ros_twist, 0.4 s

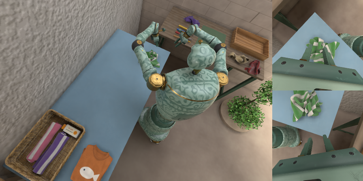R 618 -116 185, 3 40 -92, 100 -2 3, 36. L 622 88 187, 3 -37 -93, -100 1 -3, 36. Base. Camera -332 506 1148, 41 -15 -90, -10 -99 12

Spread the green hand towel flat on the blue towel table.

right_twist: {linear: {x: -0.015, y: 0.015, z: -0.007}, angular: {x: 0.05, y: 0.00, z: -0.03}}
right_gripper: {position: 0.036}
left_twist: {linear: {x: 0.000, y: 0.018, z: -0.002}, angular: {x: -0.04, y: 0.02, z: -0.04}}
left_gripper: {position: 0.036}
cmd_vel: {linear: {x: 0.000, y: 0.000}, angular: {z: 0.000}}
